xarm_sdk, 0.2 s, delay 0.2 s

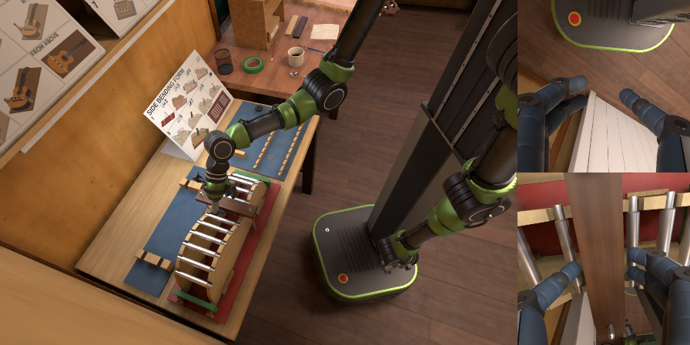R 596 -10 992, -3 -4 -100, -53 -85 4, 50, tips 0 -34 146, 12 33 146, -12 33 147. L 34 220 661, 0 0 -100, -100 0 0, 34, tips 0 26 146, 12 -25 147, -12 -25 147. Base. Camera 483 480 1846, -1 -56 -83, -98 17 -10
right.set_servo_cartesian([596.0, -10.4, 992.0, 177.4, 0.1, -32.0])
right.set_gripper_position(335)
right.move_thumb(0.0, -33.9, 145.7)
right.move_index(11.5, 32.8, 146.4)
right.move_middle(-11.5, 32.9, 146.7)
left.set_servo_cartesian([34.4, 220.5, 660.5, 179.9, 0.1, -90.0])
left.set_gripper_position(227)
left.move_thumb(0.0, 25.7, 145.6)
left.move_index(11.5, -25.0, 146.6)
left.move_middle(-11.5, -25.0, 146.6)
base.move(0.0, 0.0, 0.0)

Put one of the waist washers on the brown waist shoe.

right.set_servo_cartesian([596.9, -9.3, 1022.9, 177.4, 0.1, -32.0])
right.set_gripper_position(338)
right.move_thumb(0.0, -33.8, 145.8)
right.move_index(11.5, 33.1, 146.4)
right.move_middle(-11.5, 33.3, 146.7)
left.set_servo_cartesian([34.6, 220.7, 660.5, 179.9, 0.1, -90.0])
left.set_gripper_position(230)
left.move_thumb(0.0, 26.2, 145.8)
left.move_index(11.5, -25.3, 146.7)
left.move_middle(-11.5, -25.3, 146.7)
base.move(-0.1, 0.0, 0.0)
